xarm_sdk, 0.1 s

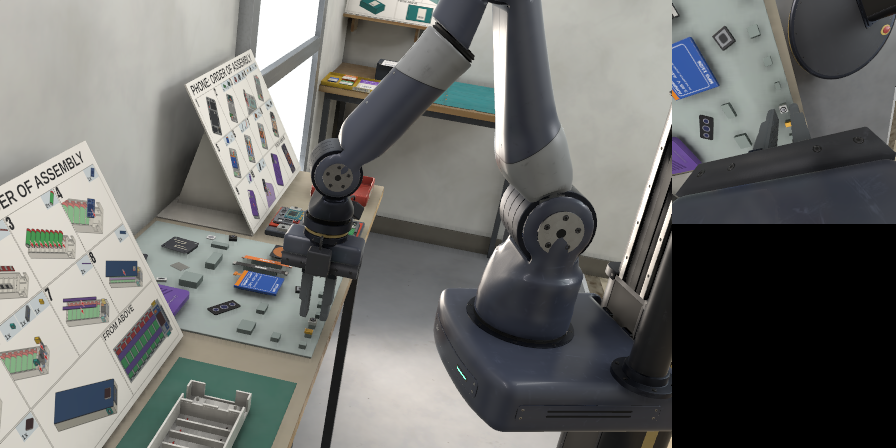R 374 -32 32, 0 -1 -100, -94 35 0, 19. Base. Camera 589 927 584, -21 -90 -39, -98 17 14
arm.set_servo_cartesian([373.7, -32.0, 32.4, -179.8, -0.3, -110.7])
arm.set_gripper_position(149)
base.move(0.0, 0.0, 0.0)

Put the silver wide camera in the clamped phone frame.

arm.set_servo_cartesian([374.2, -32.5, 32.7, -179.6, -0.1, -110.6])
